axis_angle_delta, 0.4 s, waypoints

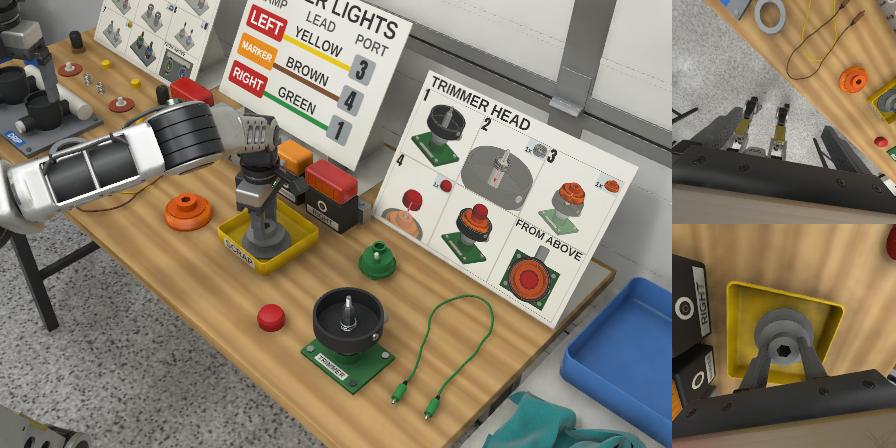R 435 -476 48, 0 0 -100, -99 12 0, 38. L 398 -66 296, 0 0 -100, 0 -100 0, 110. Camera -535 -872 981, 72 19 -67, 26 -97 0

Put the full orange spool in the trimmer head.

right position: 0.0 0.0 0.4; rotation: -0.70 0.62 -0.36 0.4; gripper: 5.6
left position: 0.0 0.0 0.0; rotation: 0.00 0.01 1.00 0.5
